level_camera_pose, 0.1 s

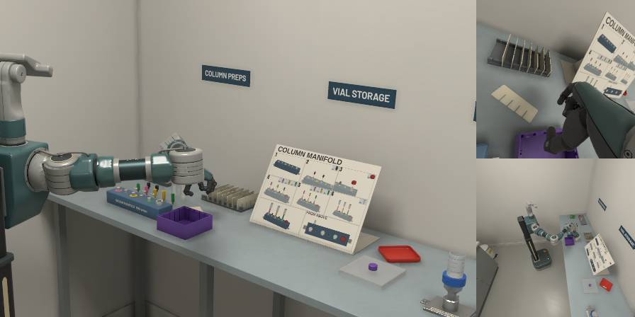R -117 693 2010, -4 100 8, 93 0 38, 29, tips 16 16 110, 16 77 110, 6 44 72, -10 41 64, -21 39 58. Base. Camera 1633, 1 27 96, 100 -3 0
R471673752496600508593500538029t500500500i500500500m500500500r500500500l500500500 B500500500

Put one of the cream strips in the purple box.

R469674763498600505595501532029t500500498i500500499m500500502r500500502l500500501
